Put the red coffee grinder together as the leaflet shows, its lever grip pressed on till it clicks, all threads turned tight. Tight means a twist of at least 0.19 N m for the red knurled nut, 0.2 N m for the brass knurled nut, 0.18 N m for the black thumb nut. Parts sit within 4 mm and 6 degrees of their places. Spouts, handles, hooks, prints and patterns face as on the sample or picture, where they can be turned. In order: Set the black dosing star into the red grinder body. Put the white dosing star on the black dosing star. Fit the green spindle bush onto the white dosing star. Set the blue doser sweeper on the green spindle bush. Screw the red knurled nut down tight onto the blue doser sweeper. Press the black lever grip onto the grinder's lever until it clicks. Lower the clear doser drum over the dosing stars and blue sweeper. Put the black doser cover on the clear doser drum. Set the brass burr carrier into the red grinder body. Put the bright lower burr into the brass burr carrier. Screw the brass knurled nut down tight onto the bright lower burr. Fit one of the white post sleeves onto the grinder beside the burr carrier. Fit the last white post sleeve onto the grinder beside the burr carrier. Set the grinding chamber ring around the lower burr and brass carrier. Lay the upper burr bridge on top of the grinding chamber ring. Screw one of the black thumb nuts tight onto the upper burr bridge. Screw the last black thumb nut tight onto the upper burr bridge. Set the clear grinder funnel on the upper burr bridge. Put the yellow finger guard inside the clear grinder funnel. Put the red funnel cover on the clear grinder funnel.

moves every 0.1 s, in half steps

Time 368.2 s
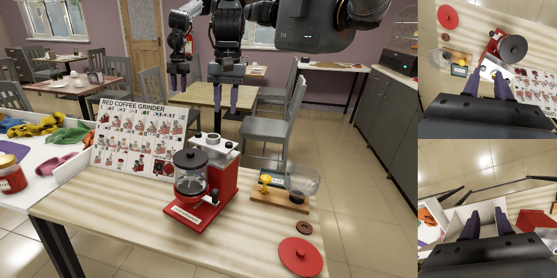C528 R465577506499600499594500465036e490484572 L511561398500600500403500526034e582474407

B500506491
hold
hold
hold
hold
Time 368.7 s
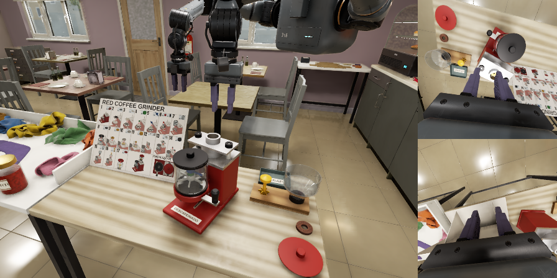C528 R465577507499600499593500463036e492484572 L509561398500600500404500527034e581474407

hold
L510508501500500500493
L524518504
L543532508
L560544512
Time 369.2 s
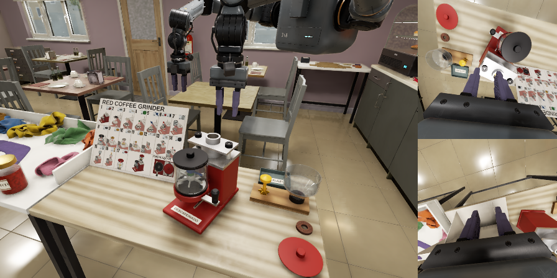C528 R465577507499600499593500463036e492484572 L515565399500600500404500527031e586475402

L575554514
L583560516500502500500
L583564516
L583562516e560524467
L585562515e560522472
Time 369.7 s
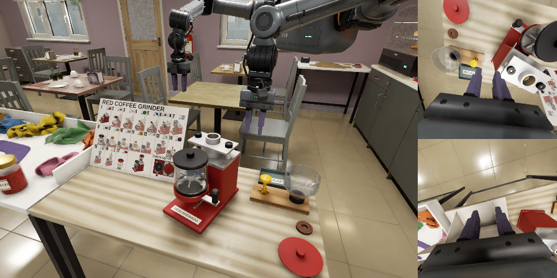C528 R465577507499600499593500463036e492483572 L537581403500600499404500528027e603482390

L585562515e558526475
L585562515e559530477
L583562516
L581564515500502500500e562548482
L575566514
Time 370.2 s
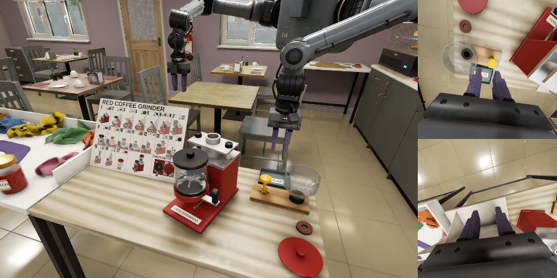C528 R465577507499600499593500463036e492484572 L558597407500600499404500528027e619492384

L554564511
L529560505
L513546501
L503528501
L500512500
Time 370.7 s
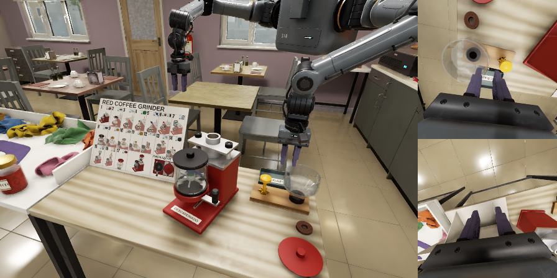C528 R465577507499600499593500463036e492484572 L569613409500600499404500529027e622499384

hold
L500500500
hold
hold
L499512498503500501500
L499528498
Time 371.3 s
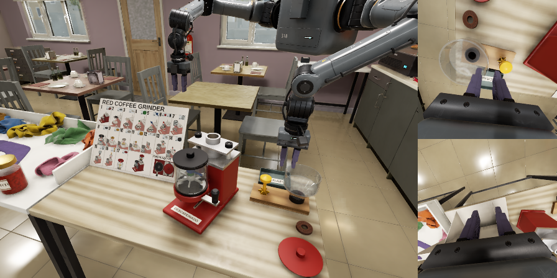C528 R465577507499600499593500463036e492484572 L569615408500600501404500529027e622500384

L501544497
L500552500
L500544500
L500528500
L499512498
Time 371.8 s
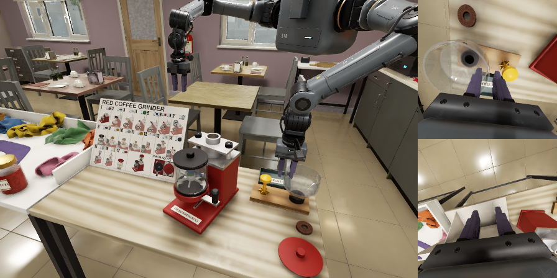C528 R465577507499600499593500463036e492484572 L569626408500600501404500529027e619506385

L500504500
L500500500
L500500500500502500495
hold
L500500500500500500500
hold
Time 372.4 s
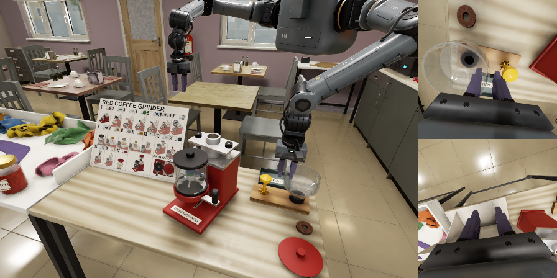C528 R465577507499600499593500463036e492484572 L569626408500600501404500529027e619506385

hold
L500500500500500500495
hold
L500500500500500500495
hold
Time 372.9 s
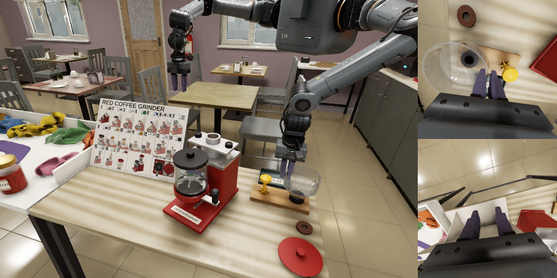C528 R465577507499600499593500463036e492484572 L569626408500600501404500529012e619506385

L500500500500500500497
hold
L500500500500500500497
hold
hold
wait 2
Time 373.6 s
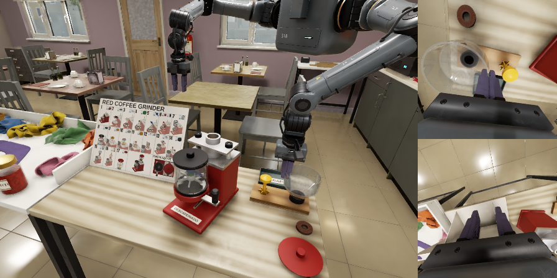C528 R465577507499600499593500463036e492484572 L568626408500600501404500529005e619506385

L500488500
L500472500
L499446498
L499420498
L499404498
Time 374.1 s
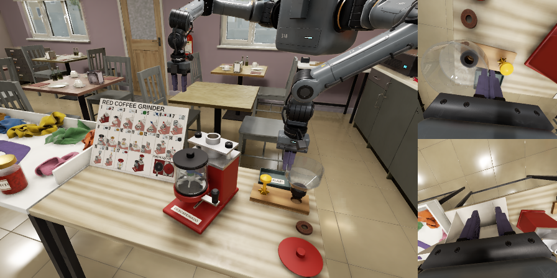C528 R465577507499600499593500463036e492484572 L568615408499600501404499529005e623501384

L497400499
L487398501e513454499
L474400504e494450502
L457408506
L440420510
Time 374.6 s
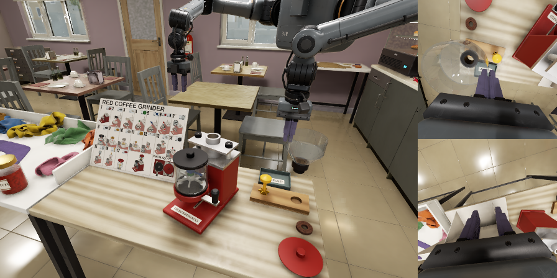C528 R465577507499600499593500463036e492483572 L563587409499600501404499529005e625489383

L425432512
L414442514e421460524
L406452516e418450531
L405458518e416460536
L404460516
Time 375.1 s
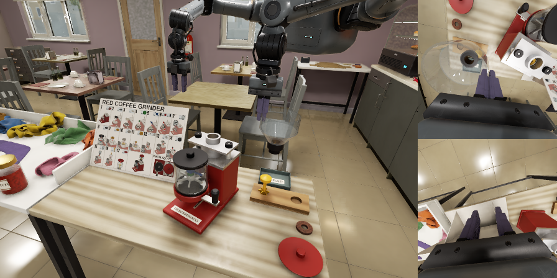C528 R465577507499600499593500463036e492484572 L539572413500600501404500529005e605478390

L404462516e418470547
L406462516e421464555
L404460516e421474559
L404460516e423484562
L405462518e424486571
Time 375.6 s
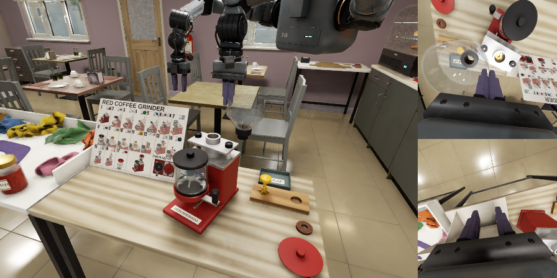C528 R465577507499600499593500463036e492483572 L512561418500600501404500529005e582471406

L406464516
L410468514
L426492511
L450518508
L476528503
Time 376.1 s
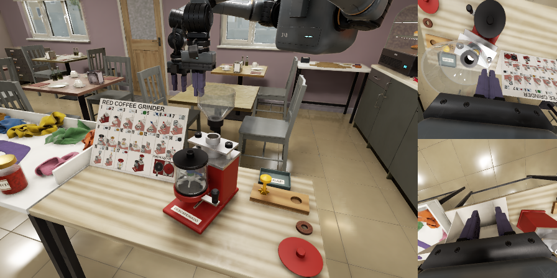C528 R465577507499600499593500463036e492484572 L491558423500600501404500529005e564474427

L492524498
L498512497500500500500
hold
hold
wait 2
L502502499
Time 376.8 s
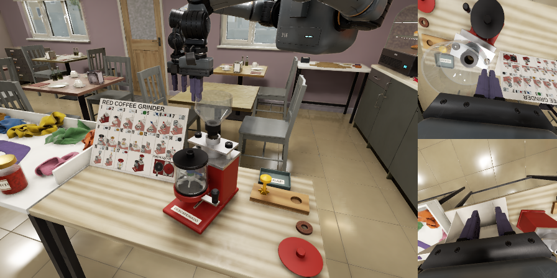C528 R465577507499600499593500463036e492484572 L490561422499600501404499529005e563477428

L502504499499500498500
L503508501
L503508501
L502508499
L500508500
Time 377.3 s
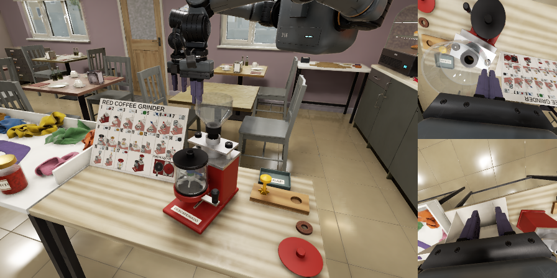C528 R465577507499600499593500463036e492484572 L490563422500600501404500529005e563478427

L500510500
L500510500
L500508500
L500508500
L500510500
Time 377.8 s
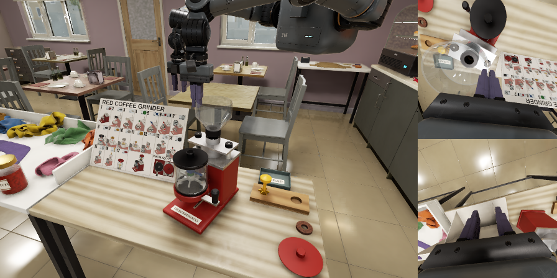C528 R465577507499600499593500463036e492484572 L490566422500600501404500529005e563479427

L502510499
L502508499500500500516
L500502500
hold
hold
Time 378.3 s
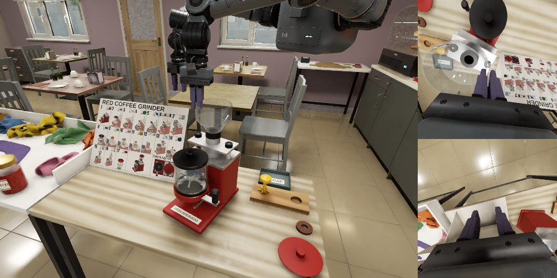C528 R465577507499600499593500463036e492484572 L490568422500600501404500529016e563480427

hold
hold
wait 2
L500488500
L500474500500500500535
L502452499500498500500
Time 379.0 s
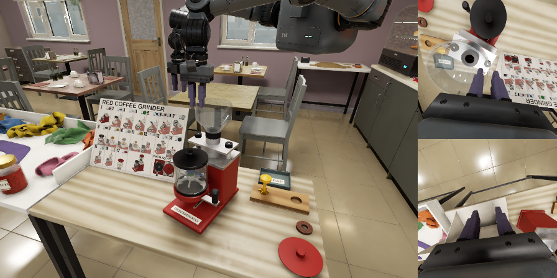C528 R465577507499600499593500463036e492484572 L490565422500600501404500529021e563479427

L511434498
L539436494500496500500e540442463
L570456491500494500500e565440435
L591486490499492498500e577460423
L598510490502492499500e580484421
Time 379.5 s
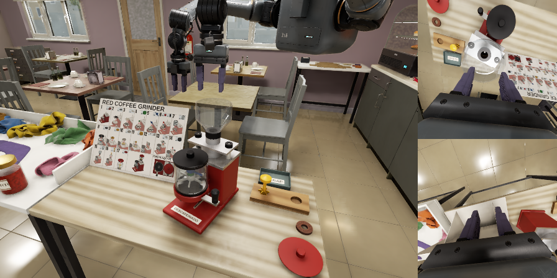C528 R465577507499600499593500464036e492484572 L504552420500600500403500525056e576466415

L598518490502494499500
L600520489500494500500
L601520491500494500500
L601522491501494497500
L596528491501494497500
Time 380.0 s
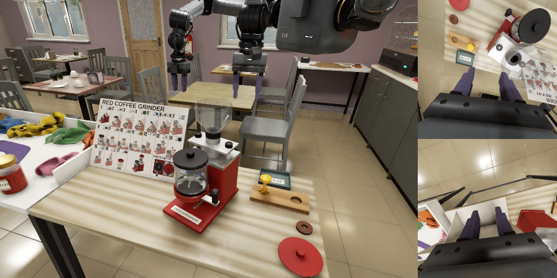C528 R465577507499600499593500463036e492484572 L532558417500600500402500518056e599467396

L591538490502492499500
L582554491502492499500e561526469
L568570492499494498500e542532476
L547584496500494500500e523548481
L529594498500494500500e509554485
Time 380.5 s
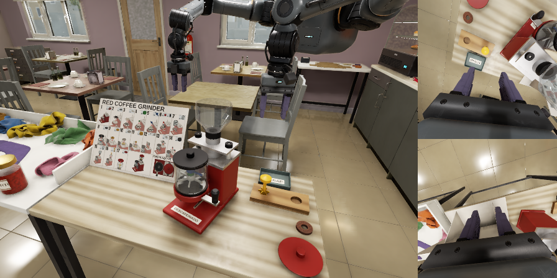C528 R465577507499600499593500463036e492483572 L552574415500600500401500512056e614476388

L513600499500494500500
L504600500500492500500
L501600502500492500500
L500600500500494500500
L500598500500494500500
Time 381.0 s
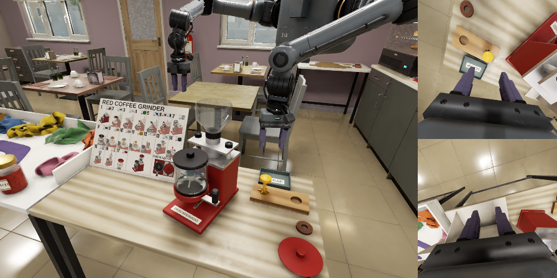C528 R465577507499600499593500463036e492484572 L554600415501600500400501506056e608492387

L500594500500494500500e487566506
L498582501498494501500e494566506
L501566502
L500544500
L500526500501500502500
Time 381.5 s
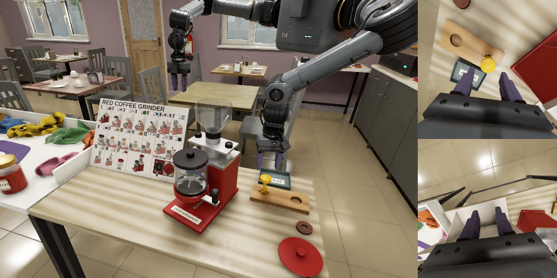C528 R465577507499600499593500463036e492484572 L554623415501600500400501501056e605507390

hold
L500502500
hold
hold
hold
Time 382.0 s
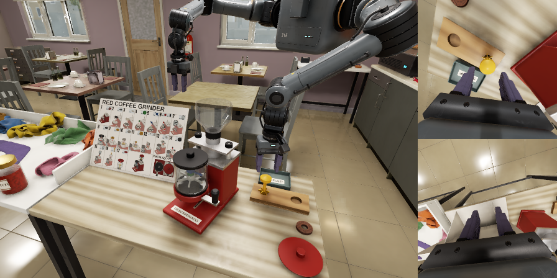C528 R465577507499600499593500463036e492484572 L554625415500600500400500501056e605507390

L499508498
L498518497
L499532498
L500544500
L500548500
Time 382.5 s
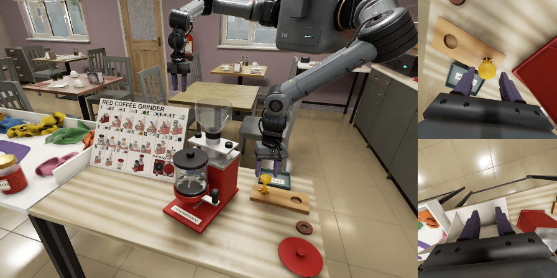C528 R465577507499600499593500463036e492484572 L553631415500600500400500501056e603512391

L500544500
L500532500
L500518500
L500508500
hold
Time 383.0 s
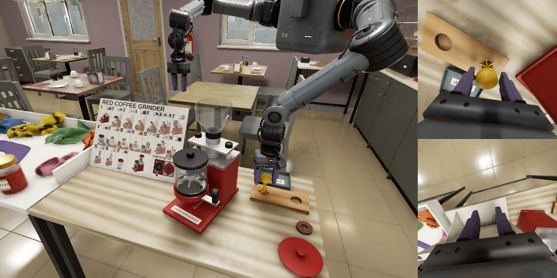C528 R465577507499600499593500463036e492484572 L553639415500600500400500501056e601516393

hold
L500500500500500500479
hold
hold
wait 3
L499498498500500500494
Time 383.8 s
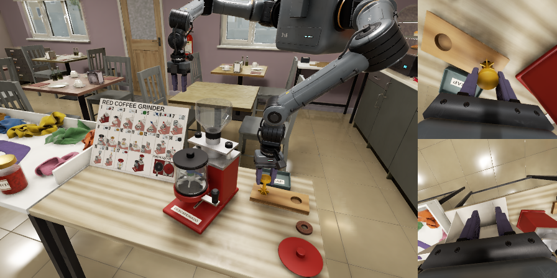C528 R465577507499600499593500463036e492484572 L553639415500600500400500501041e601517393

hold
L500500500
hold
hold
L500488500
L500472500
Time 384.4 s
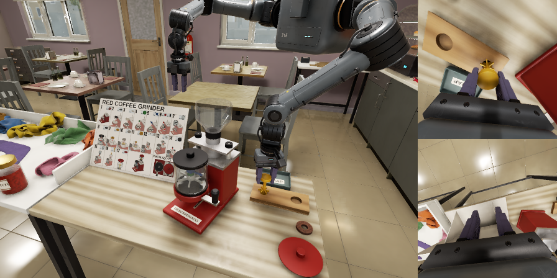C528 R465577507499600499593500463036e492484572 L553638415500600500400500501040e602516393

L499450498500502500500e509466487
L499430498500504500500e509450485
L499412498500506500500
L502402499501506497500
L500400500501508497500
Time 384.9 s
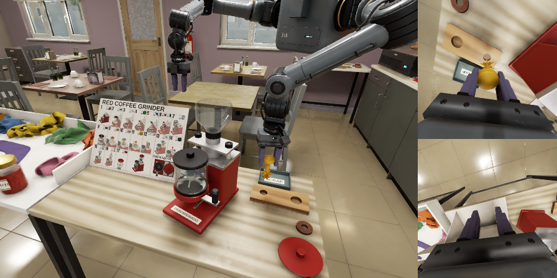C528 R465577507499600499593500463036e492484572 L553615415500600500400500506040e606503389

L500400500500508500500
L500400500500508500500
L500400500502508499500e522444493
L497400499501506497500
L496400500499506498500
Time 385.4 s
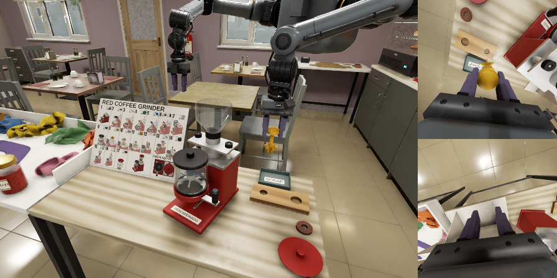C528 R465577507499600499593500463036e492483572 L553586415500600500401500513040e613488386

L489402502500508500500e508452505
L481402500502508499500e496436512
L468404501502508499500e485420521
L456410502500508500500e475422528
L447416503500506500500e467438530
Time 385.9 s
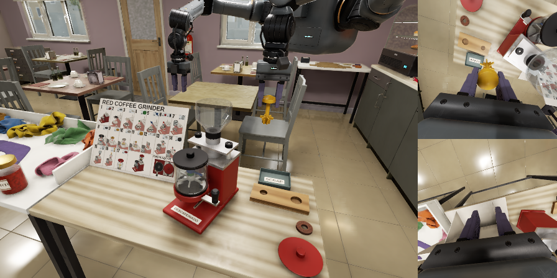C528 R465577507499600499593500463036e492484572 L545560415500600501402500520040e611470390

L438422503500506500500e458438538
L431428503500508500500e449444544
L427430504500508500500e446454546
L425434505500508500500e445450556
L422436504500508500500e442454562
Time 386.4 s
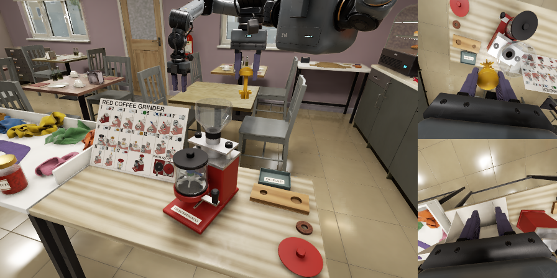C528 R465577507499600499593500463036e492484572 L527542416501600501404501527040e598455403

L419438503498506501500e440470562
L419448503498506501500e436484564
L422488504500508500500e432506557
L431532503500508500500
L456570502500506500500
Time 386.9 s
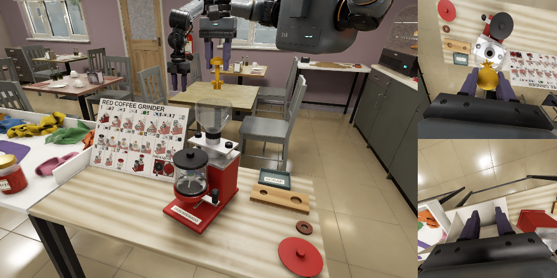C528 R465577507499600499593500463036e492483572 L504537418501600501406501534040e580453419

L483594499500506500500
L497602499
L500596500499500503500
L502582499
L502566499
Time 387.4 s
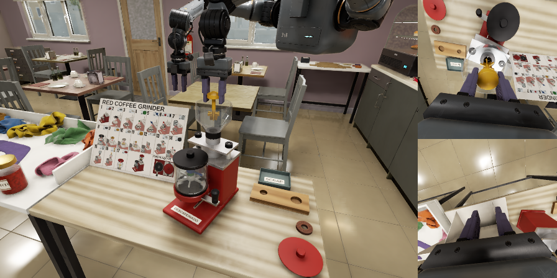C528 R465577507499600499593500463036e492484572 L504560418501600500407500536040e575467415

L500546500
L500526500
L500510500
L500502500
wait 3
L500502500
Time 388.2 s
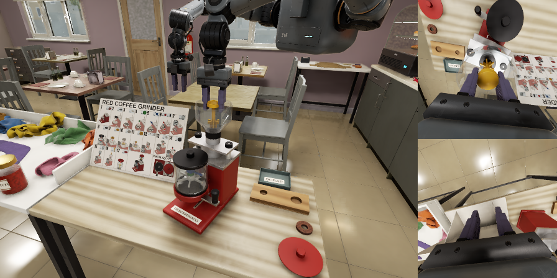C528 R465577507499600499593500463036e492484572 L504567418500600500407500536040e574472415

L500506500
L501508502
L501508502
L500508500
L500508500
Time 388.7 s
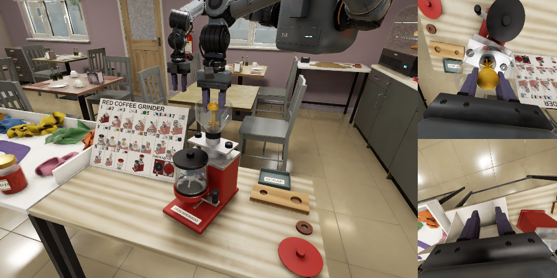C528 R465577507499600499593500463036e492484572 L504570418500600500407500536040e574473414

L500510500
L500510500
L500508500
L500510500
L500514500501500502500
